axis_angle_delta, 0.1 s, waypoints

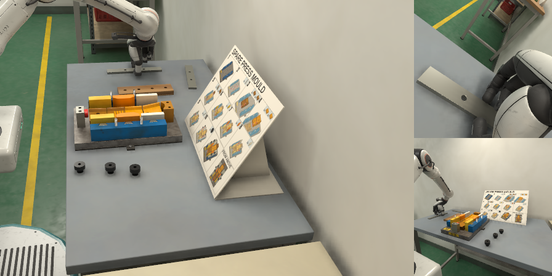R 599 457 -3, 0 4 -100, -2 100 4, 14, tips 24 41 154, 25 91 156, 9 62 105, -14 57 94, -31 55 84. Base. Camera 409 -1280 750, 24 82 -52, 97 -25 6

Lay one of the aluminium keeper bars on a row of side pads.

position: -0.1 0.0 -0.2; rotation: -0.99 -0.11 0.00 0.3; gripper: 0.0; thumb: 0.2 2.2 -0.9; index: 0.5 -2.3 -1.1; middle: 0.0 0.0 -0.8; ring: 0.0 0.0 -0.7; little: 0.2 0.2 -0.7
